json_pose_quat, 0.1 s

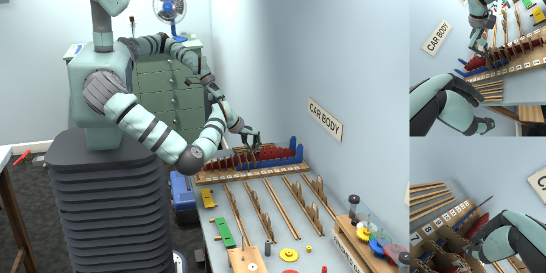R 510 -30 62, 9 -2 -100, 98 17 9, 0, tips 13 32 104, 17 44 106, 3 43 105. L 407 193 137, 0 0 -100, -70 71 0, 30, tips 12 -18 105, 18 -60 106, 4 -61 105. Base. Camera 265 -1309 751, 5 90 -43, 100 -8 -5
{"right": {"position": [0.510, -0.030, 0.062], "rotation": [0.042, 0.645, 0.763, 0.022], "gripper": 0.000, "thumb": [0.013, 0.032, 0.104], "index": [0.017, 0.044, 0.106], "middle": [0.003, 0.043, 0.105]}, "left": {"position": [0.407, 0.193, 0.137], "rotation": [0.000, 0.380, -0.925, 0.000], "gripper": 0.030, "thumb": [0.012, -0.018, 0.105], "index": [0.018, -0.060, 0.106], "middle": [0.004, -0.061, 0.105]}, "base": [0.000, 0.000, 0.000]}

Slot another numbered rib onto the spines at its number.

{"right": {"position": [0.511, -0.030, 0.060], "thumb": [0.014, 0.043, 0.101], "index": [0.017, 0.036, 0.103], "middle": [0.004, 0.039, 0.104]}, "left": {"position": [0.408, 0.193, 0.137]}}
